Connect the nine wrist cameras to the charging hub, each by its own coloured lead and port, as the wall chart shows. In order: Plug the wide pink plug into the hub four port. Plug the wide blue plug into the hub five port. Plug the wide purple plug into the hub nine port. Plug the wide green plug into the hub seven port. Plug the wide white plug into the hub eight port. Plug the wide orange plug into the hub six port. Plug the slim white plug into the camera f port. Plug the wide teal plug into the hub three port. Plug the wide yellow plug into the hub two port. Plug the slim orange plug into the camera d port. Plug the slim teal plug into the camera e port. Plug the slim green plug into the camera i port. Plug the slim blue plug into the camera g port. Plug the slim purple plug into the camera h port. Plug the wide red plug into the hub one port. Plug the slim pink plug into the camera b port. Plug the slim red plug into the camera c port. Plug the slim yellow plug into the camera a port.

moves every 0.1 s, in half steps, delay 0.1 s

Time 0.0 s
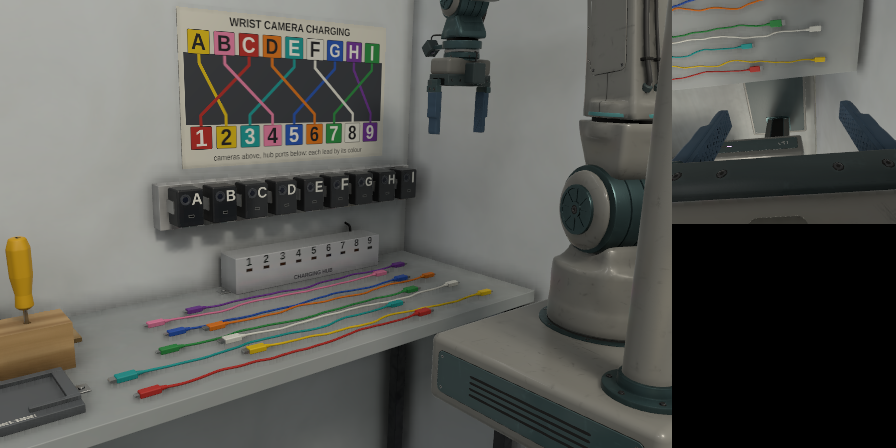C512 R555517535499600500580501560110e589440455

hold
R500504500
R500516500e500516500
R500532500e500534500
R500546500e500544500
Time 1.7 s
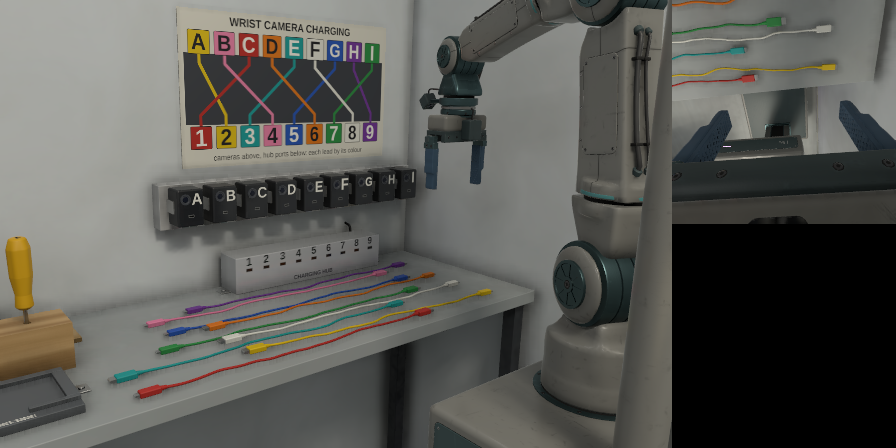C512 R555542535499600500580501560110e589465455

hold
R497502503505504504500
R489502509512508508460
R473504523520512512460
R454510537525514515460
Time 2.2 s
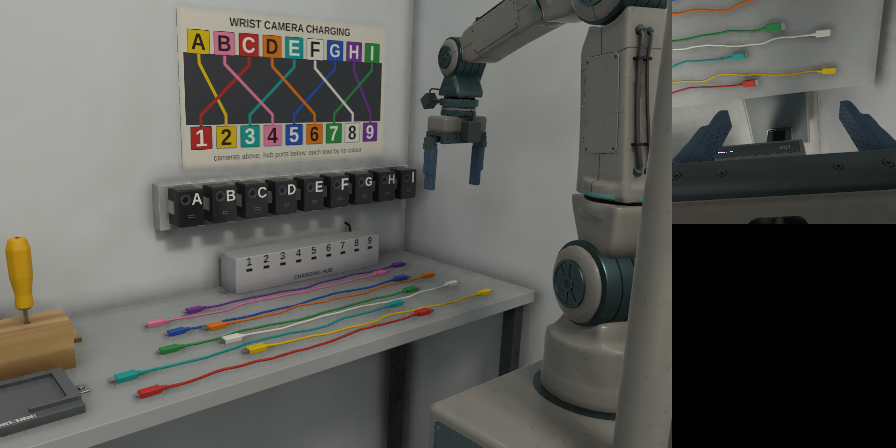C512 R553542536496600506583500556086e589465453

R435514552529516516460
R424514562531516517464
R424514562529516516500
R432514556525514513500
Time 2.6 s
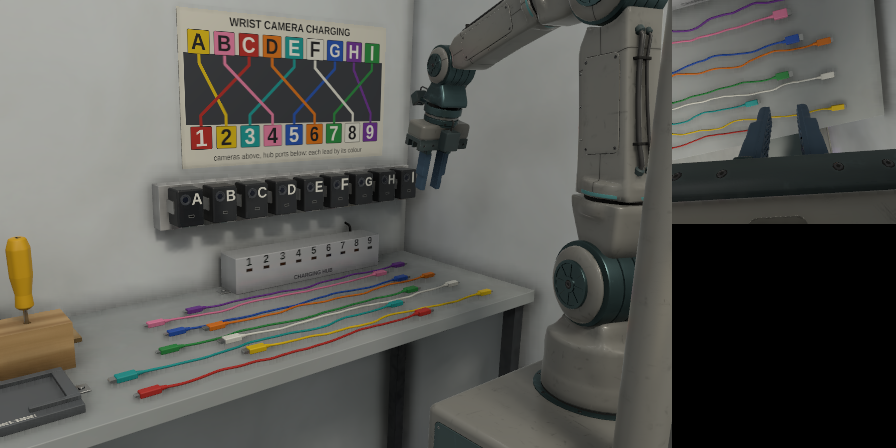C512 R539545548486596526589500546025e587465457

R452510538520510510500
R471504521513506506500
R489500509
R497500503
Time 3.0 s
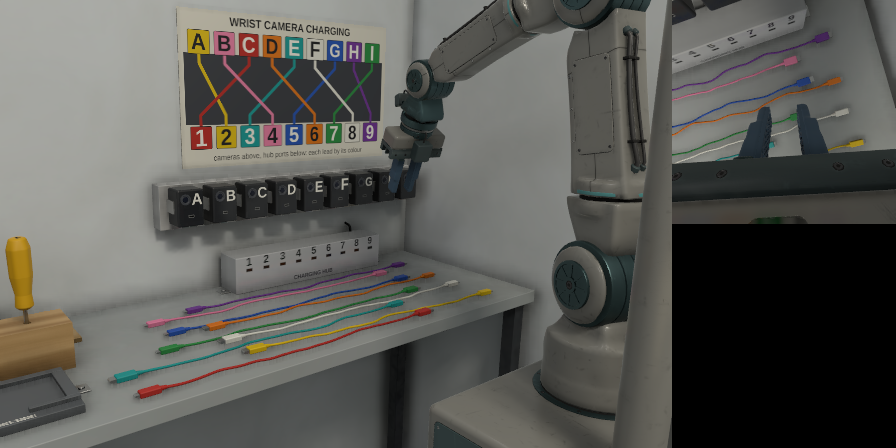C512 R531547554483591538592500540025e585466460

R499502502502500501500
hold
hold
R502492499500508500500
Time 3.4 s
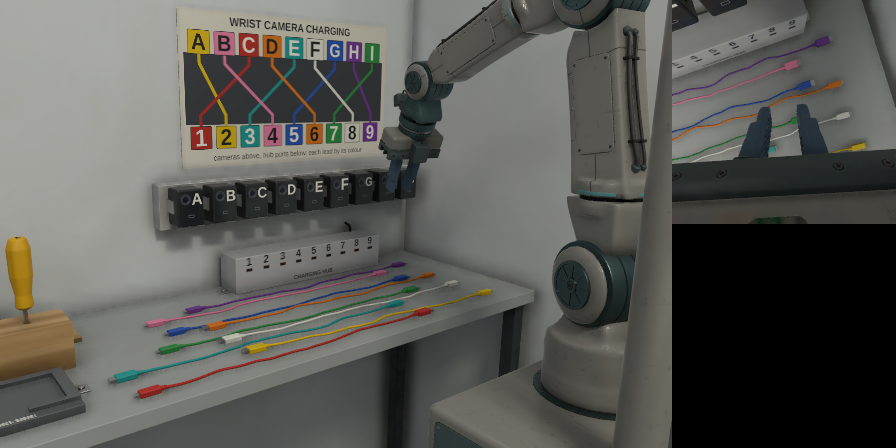C512 R530547555483591539592500540025e585466460

R505488497500516500500
R503496503499524502500
R499514512499530502500
R495532524499536502500
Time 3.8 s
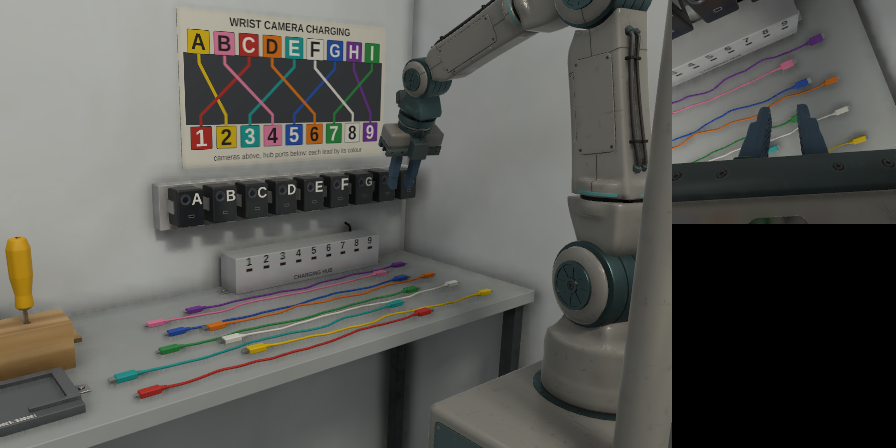C512 R531546555487591541596501528025e584466461

R492542527499538502500
R494546529501538502500
R494548529501538502500
R494548527501538502500
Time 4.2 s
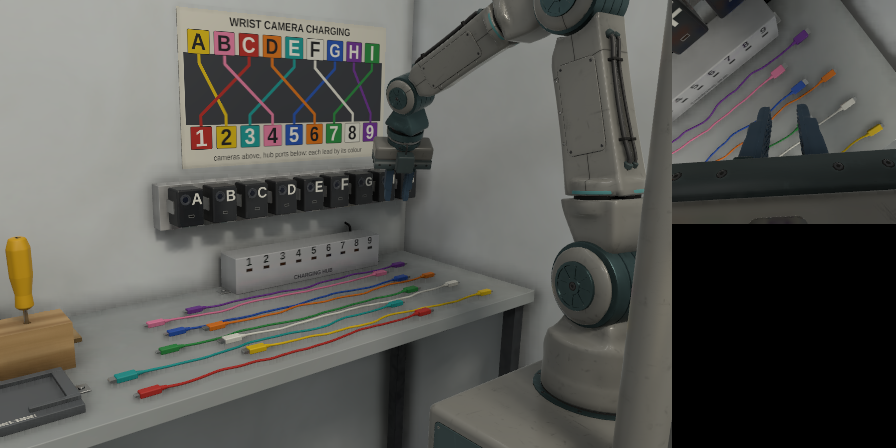C512 R530555561498591542600502501025e579468471

R495548526501538502500
R495548526501536502500
R497546526501536502500
R497548526499538502500
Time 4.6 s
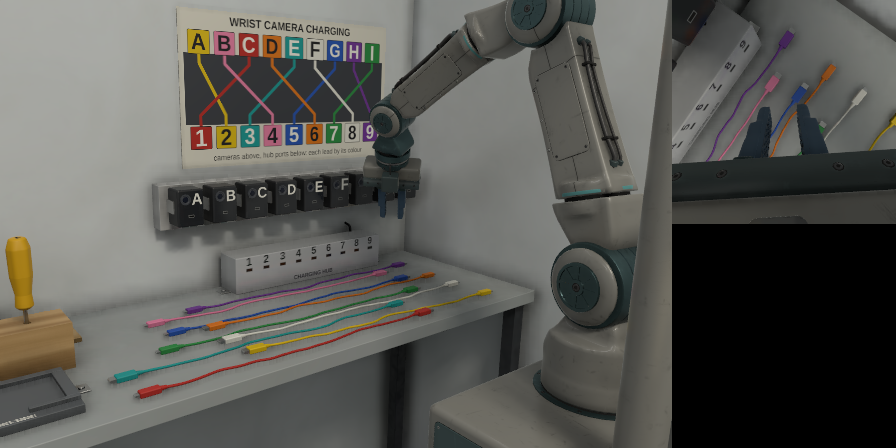C512 R529566566508590542596504474025e571473480

R494548527501538502500
R491548531501538502500
R489546532501538502500
R488546536501538502500
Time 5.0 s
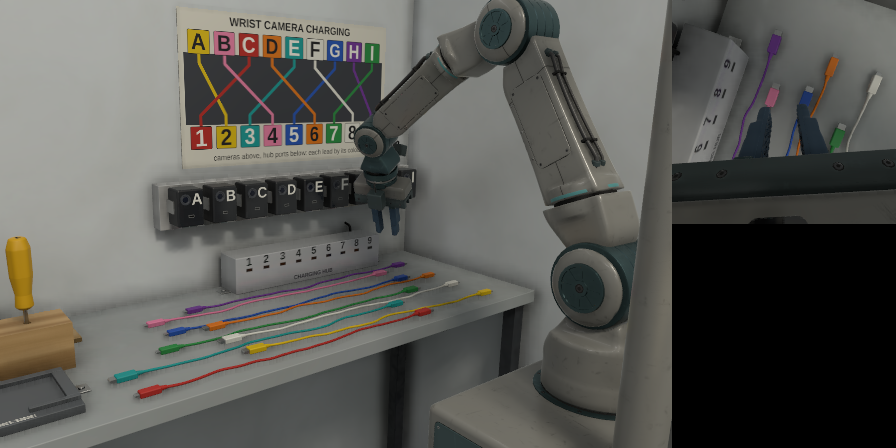C512 R527576572518591538585505448025e562479489

R488548534502536501500
R490548526502534501500
R493544519502530501500
R497532510501522502500
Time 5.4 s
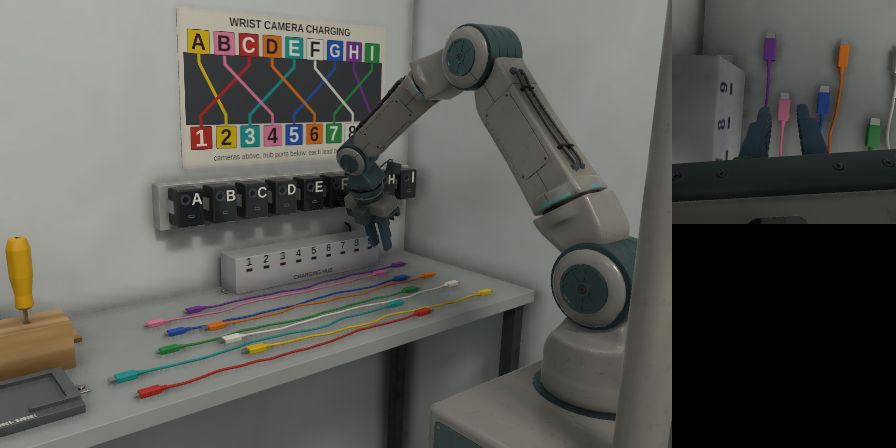C512 R525586578527590533569506428025e553488497

R497520503501512502500
R500508500502506501500
R500504500
hold
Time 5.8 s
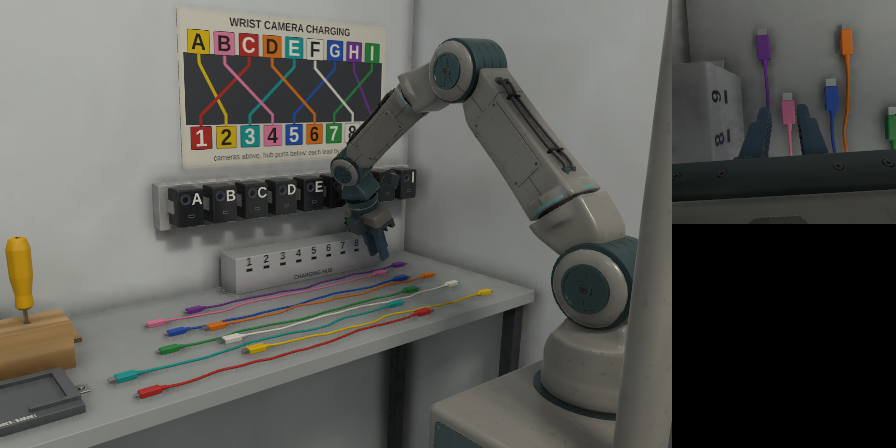C512 R525590579529590531562507422025e551490499

hold
R501514498496500499496
R501530496495500496500
R501536498495500496500
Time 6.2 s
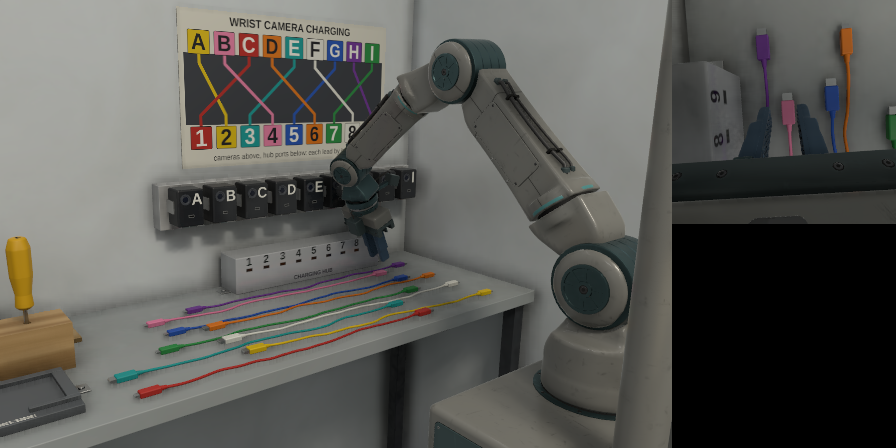C512 R525592579530591530562505422021e550492500

R499532498
R501524498
R501520498
R500510500e502504509
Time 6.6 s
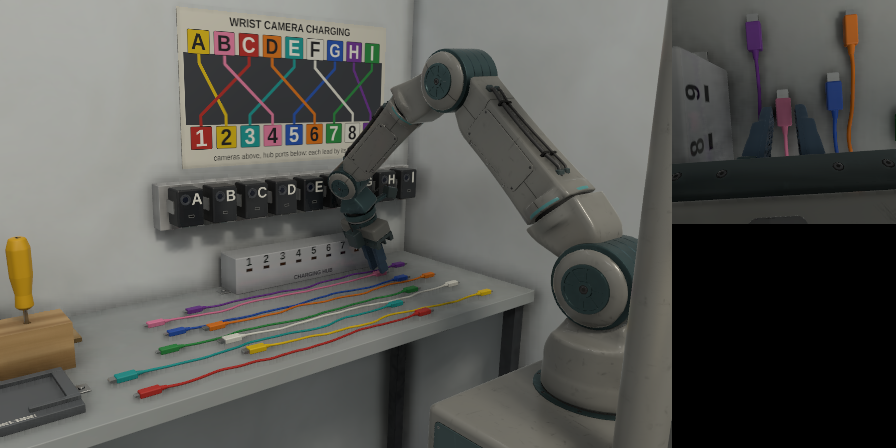C512 R525598578531591528562503422021e548494502

hold
hold
R498500499500500500479
hold
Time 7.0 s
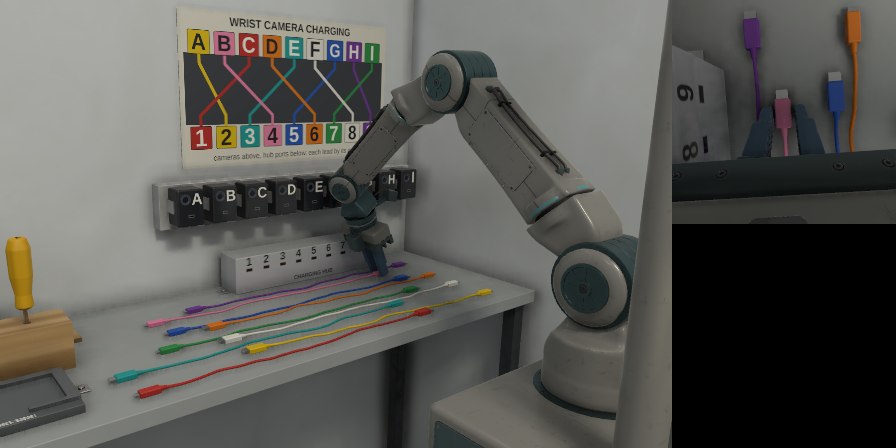C512 R525599578531591528562503422021e549495502

R500500500
hold
R504498501
R514486508500494500500
R525472513500486500500
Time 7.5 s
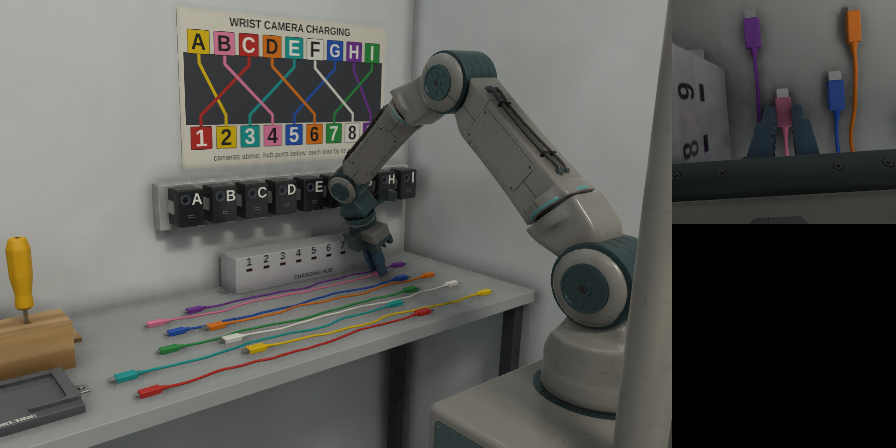C512 R525599579531591529562503422015e550494502

R530454504500478500500
R528442489500470500500
R516438465500464500500
R503444447500462500500
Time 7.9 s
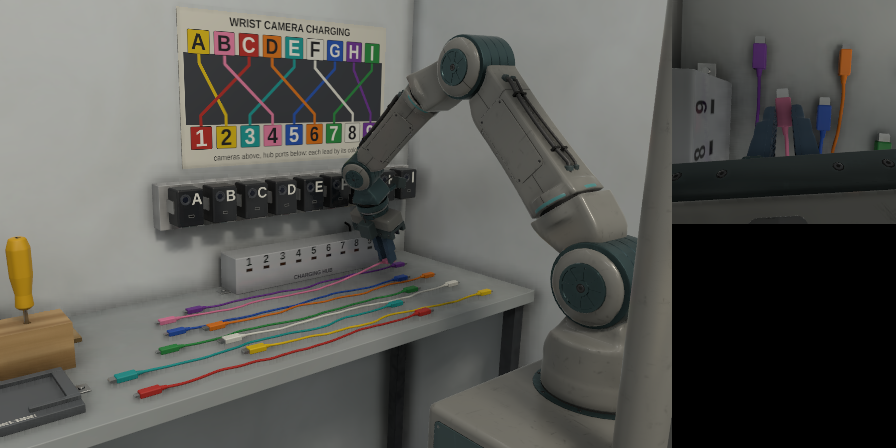C512 R531588578525591534576504435015e558484495

R493448438501462498500
R491450435499462498500
R491450437498462499500
R490454441498462499500
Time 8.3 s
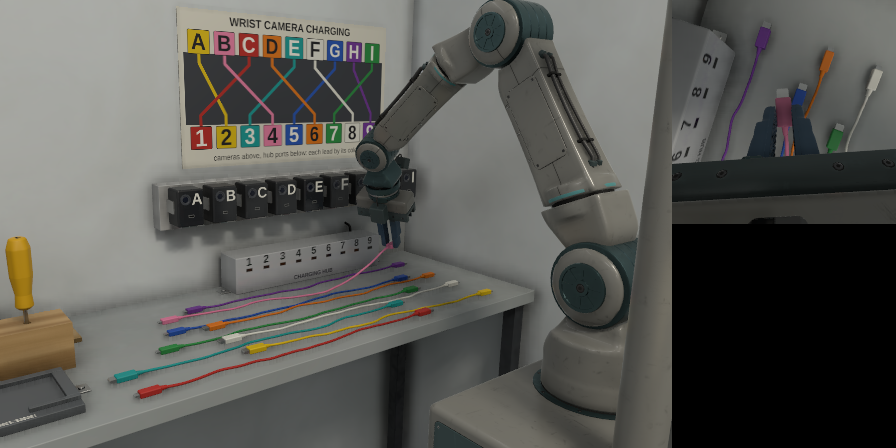C512 R529577565515590540591503458015e568474482

R484464446500462500500
R476476452500462500500
R469490462500462500500
R461502470498460499500
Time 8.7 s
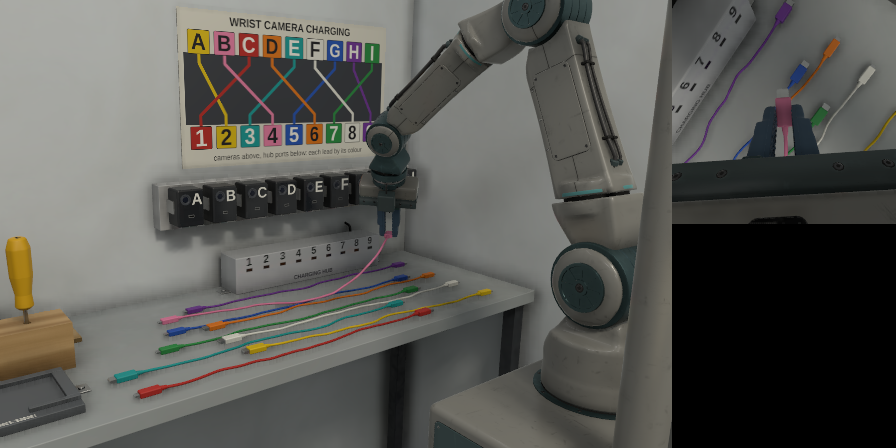C512 R525570554503590543599503485015e574470473

R452512478498460499500
R444518484499462502500
R434526490499462502500
R426534498500462500500
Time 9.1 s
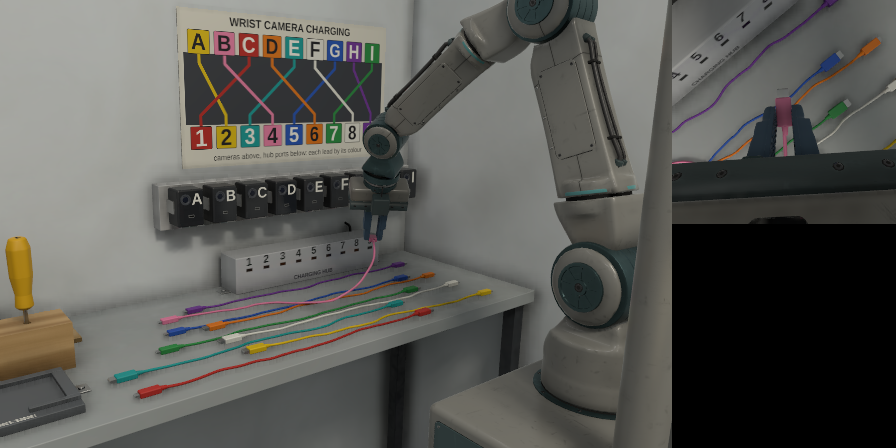C512 R515573550491590542599504514015e572470475

R417538506500460500500
R412540510500460500500e470532560
R416540511500464500500
R421538513499466502500
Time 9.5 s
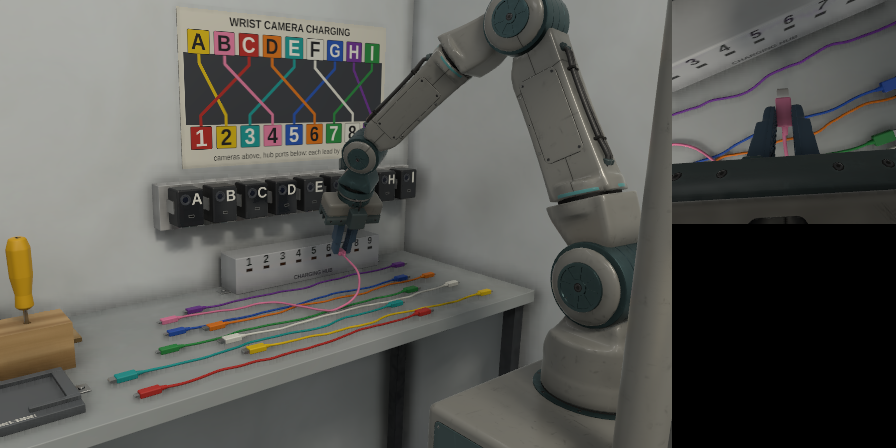C512 R497581551480591537591503541015e565477486

R440528514501470502500
R463518519501476502500
R481508515500482500500
R488504511500486500500
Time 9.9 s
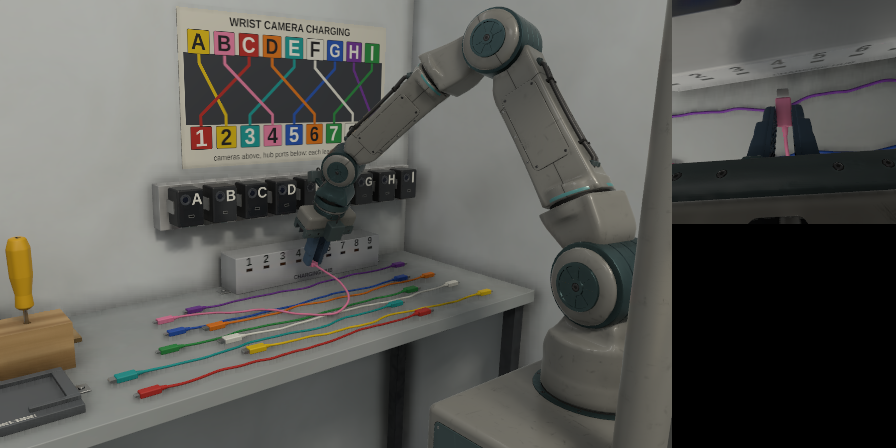C512 R486586554472590533581504558015e563482495

R494502507
hold
hold
hold
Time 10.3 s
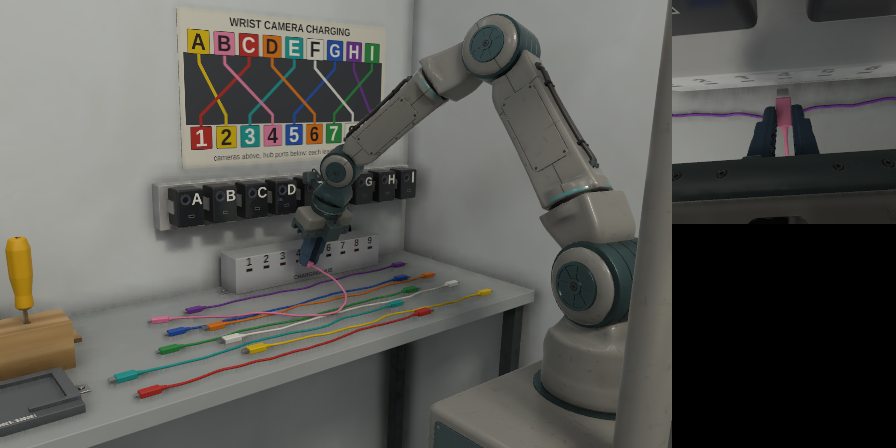C512 R485587556470590531578504562015e563483497

R500504508501500496500
R496506513500500494500
R493504517500502494500
R491500516
R489500516
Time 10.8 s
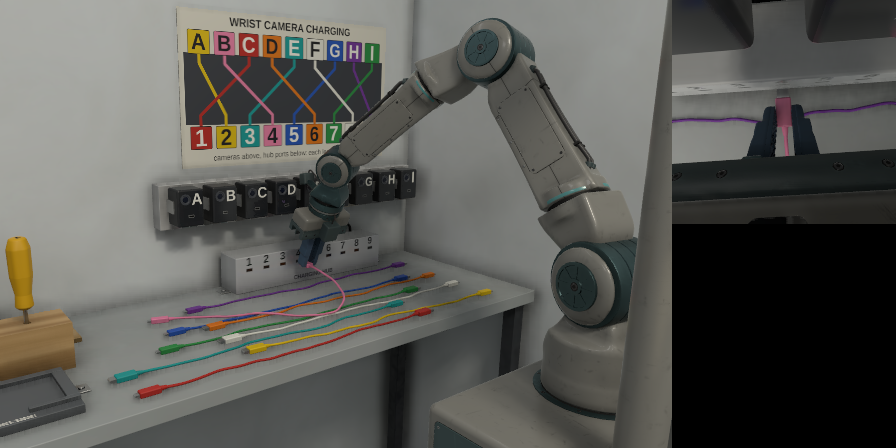C512 R484588558474591532579501561015e561485498

R487500517
R484500520
R483502522
R487502517
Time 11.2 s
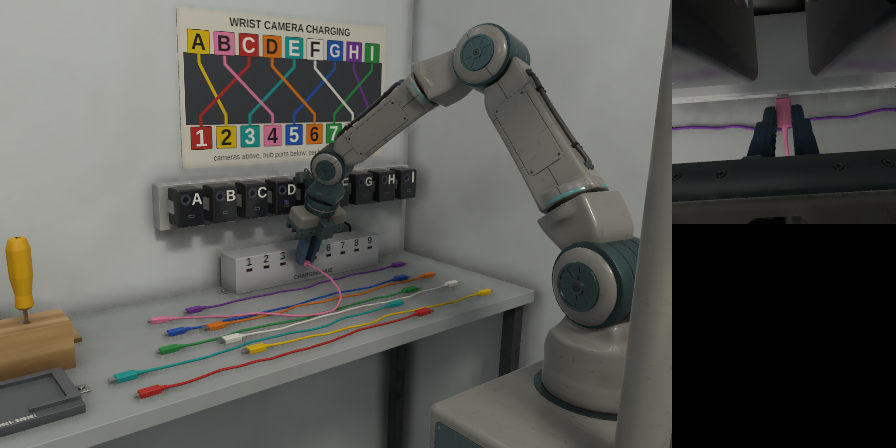C512 R483588560475592531579501561015e560487501

hold
R494502507
R500502500
R502500499
